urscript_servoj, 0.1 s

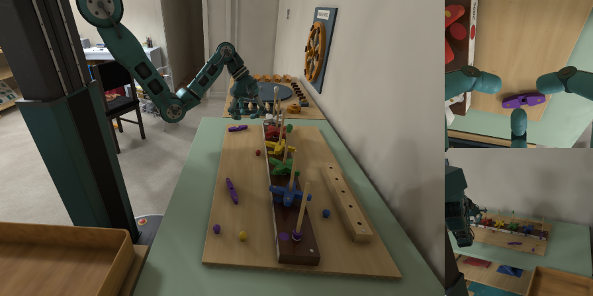R joints -31 20 115 -29 -101 -148, 464 164 104, 3 0 -100, -96 26 -3, 41, tips 0 -29 137, 25 14 136, -25 14 137. Torso joints 647. Base. Camera 476 -694 476, -10 85 -51, 99 11 -1
servoj([-0.5343, 0.3473, 2.0063, -0.5039, -1.7714, -2.5910])
rq_move(185)
set_thumb([0.000, -0.029, 0.137])
set_index([0.025, 0.014, 0.136])
set_middle([-0.025, 0.014, 0.137])
set_torso([0.647])
set_base([0.000, 0.000, 0.0000])

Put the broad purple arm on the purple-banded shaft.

servoj([-0.6364, 0.3095, 1.9818, -0.4717, -1.6999, -2.5790])
set_index([0.024, 0.015, 0.136])
set_middle([-0.024, 0.015, 0.137])
set_base([0.000, 0.000, -0.0001])
